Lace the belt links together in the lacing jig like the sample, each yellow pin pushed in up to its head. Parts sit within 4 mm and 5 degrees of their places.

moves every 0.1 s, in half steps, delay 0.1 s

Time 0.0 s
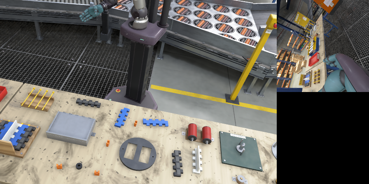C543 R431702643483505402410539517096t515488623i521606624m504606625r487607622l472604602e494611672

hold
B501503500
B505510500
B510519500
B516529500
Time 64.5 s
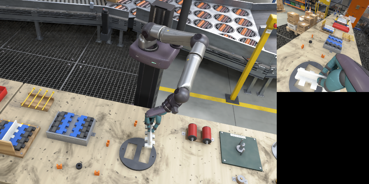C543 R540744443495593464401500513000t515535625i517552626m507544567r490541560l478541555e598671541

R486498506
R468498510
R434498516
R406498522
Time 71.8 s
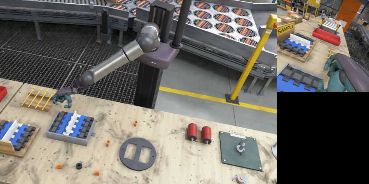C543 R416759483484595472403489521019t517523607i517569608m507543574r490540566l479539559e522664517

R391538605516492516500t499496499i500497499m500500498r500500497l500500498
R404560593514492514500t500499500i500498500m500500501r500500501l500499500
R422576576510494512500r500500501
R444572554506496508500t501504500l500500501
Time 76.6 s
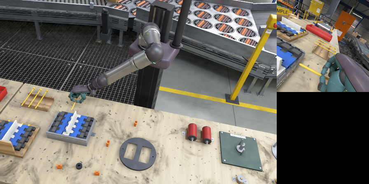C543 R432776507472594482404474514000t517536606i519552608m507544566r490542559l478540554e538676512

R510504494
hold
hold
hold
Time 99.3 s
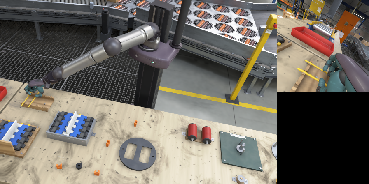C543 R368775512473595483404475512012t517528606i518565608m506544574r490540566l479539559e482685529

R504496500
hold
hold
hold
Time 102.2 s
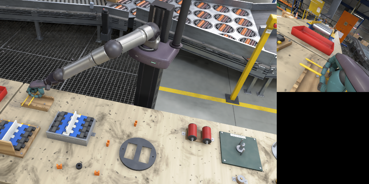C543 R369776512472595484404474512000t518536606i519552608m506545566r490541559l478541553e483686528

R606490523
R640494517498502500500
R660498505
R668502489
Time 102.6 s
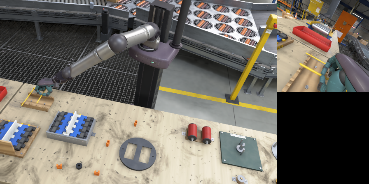C543 R383774515472594483404474514000t518536606i519552608m506545566r490541559l478540553e490675525

R670506481500500498500
R660508475
R642510471
R610512471
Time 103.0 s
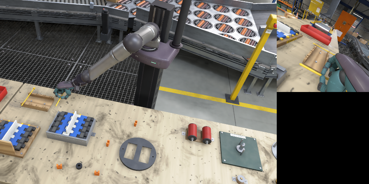C543 R411775512472595483404475514000t518536606i519552608m506545566r490541559l478540553e511668518

R574512476
R538508484
R516504490
hold
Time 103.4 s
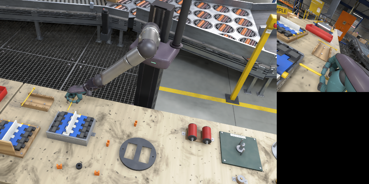C543 R426777507472595483404475514000t518536606i519552608m506545566r490541559l478540553e527672514

hold
hold
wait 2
R498500504
R496500504
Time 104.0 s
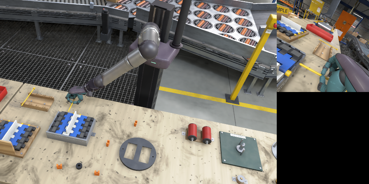C543 R427777506473595483404475514000t518536606i519552608m506545566r490541559l478540553e528672513

hold
hold
hold
R500500500500502500500
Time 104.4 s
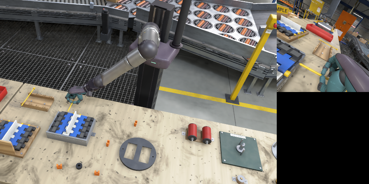C543 R426777507473595483404475514000t518536606i519552608m506545566r490541559l478540553e528672513

R500500498
R500500492502502500500
R498500488502502500500
R498500482502502500500
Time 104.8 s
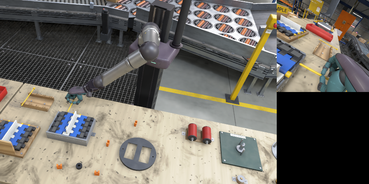C543 R426777506472595484404475515000t518536606i519552608m506545566r490541559l478540553e530674513

R496500476
R496500468
R494498462
R494498456
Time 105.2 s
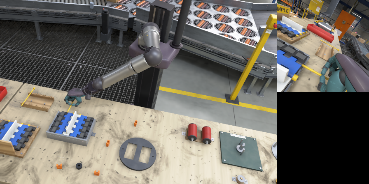C543 R425777501472595484404475515000t518536606i519552608m506545566r490541559l478540553e535681511

R494498456
R494498462
R496498472
hold
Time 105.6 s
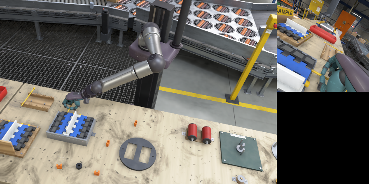C543 R424777494472595484404475515000t518536606i519552608m506545566r490541559l478540553e540690510

hold
R498500500
hold
hold
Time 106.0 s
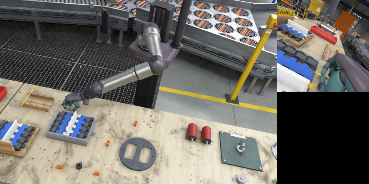C543 R424777492472595484404475515000t518536606i519552608m506545566r490541559l478540553e542693510

hold
R500498506t500501500i500498499
R500498510t501500500i500499500
R502492524t500498500i500502500
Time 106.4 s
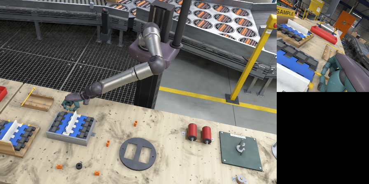C543 R424777492472595484404475515000t518536606i519552608m506545566r490541559l478540553e541693510

R504488542t500496500i500505500
R510486574502498500500t499489500i499514500m500500502r500500502l500500501
R517488604506494500500t499493502i498512500m500499505r500498503l500500502
R523494622508492500500t500497500m500500505r500498503
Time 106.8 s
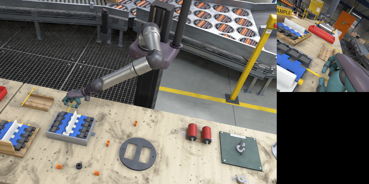C543 R425776500472595485404474515009t518528606i519561608m506544567r490541560l478540554e538685511

R527500620508490500500m500499505r500499503l500500502
R532516594508488498500t500501499m500500503
R532530562506488498500r500500502l500500502
R526532522m500500501r500501503l501499503
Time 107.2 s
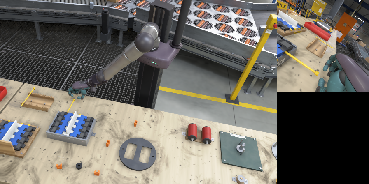C543 R430777519473596488404474508012t518528606i517566608m506543573r490540563l478540556e522665517

R516524490m500500501
R506510466502500500500
R498502452
R492498438
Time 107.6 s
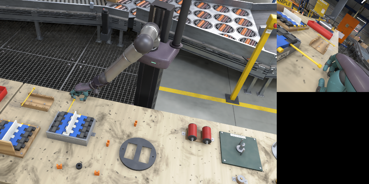C543 R432781517474596489404474505011t517528606i517566608m506543574r490541566l479539559e522666516

R490496428
R488494420
R490494416l500500501
R490496414
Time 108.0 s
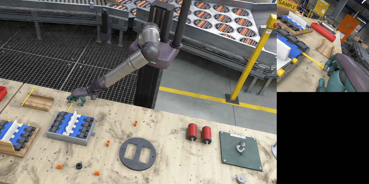C543 R430780505474596489404474505011t517528606i517566608m506543574r490541566l479539559e531674513

R490496418
R492496430
R494496450
R496498472
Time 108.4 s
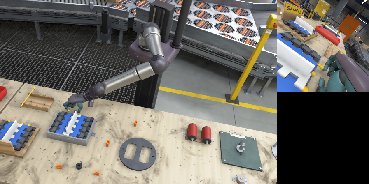C543 R429780492474596490404474505011t517528606i517566608m506543574r490541566l479539560e544692511

hold
hold
hold
R498496506
R496494514
